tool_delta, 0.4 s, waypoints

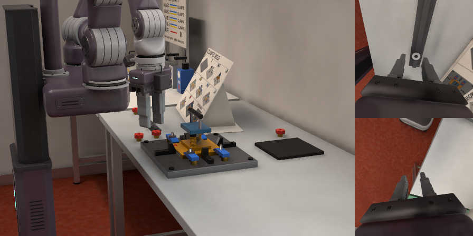R -65 340 1272, 0 100 -1, 67 0 75, 34. L -112 532 2095, 0 100 -1, 96 0 29, 44. Base. Camera 592, 0 26 97, 100 1 0

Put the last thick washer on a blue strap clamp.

R499500500500500500500 L499507539499501501500 B500500500
